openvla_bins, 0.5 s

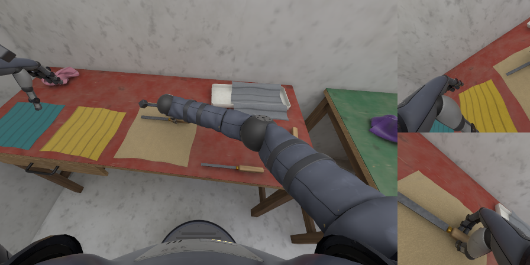R -108 -67 769, 0 58 81, 13 -81 58, 18, tips 15 29 124, 24 62 126, 6 62 125, -10 42 56, -22 42 51. L -463 -123 492, 0 58 81, 2 81 -58, 96, tips 15 12 123, 21 -106 124, 4 -106 125, -13 -107 122, -28 -104 102. Base. Head 0 54. Camera 1407, 0 -58 -81

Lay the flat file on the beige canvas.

128 128 128 128 128 128 80 127 119 129 128 136 129 128 137 129 129 126 130 128 126 130 128 128 128 128 128 128 255 128 128 128 128 128 128 128 128 128 128 128 128 128 128 128 128 128 128 128 128
